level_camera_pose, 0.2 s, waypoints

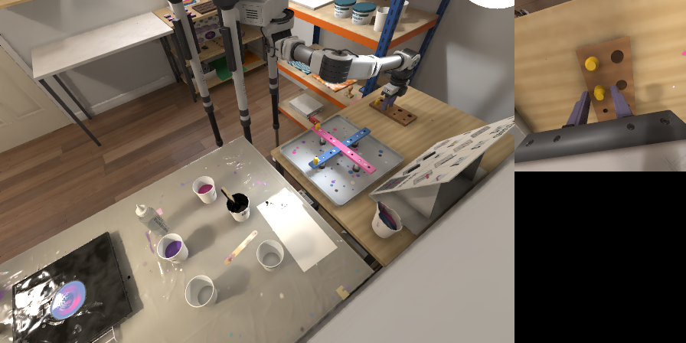R 547 738 910, 0 100 1, 83 0 56, 38. Base. Camera 774, -7 79 61, 100 9 0
R637685477500600501583500556038 B500500500

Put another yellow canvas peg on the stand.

hold
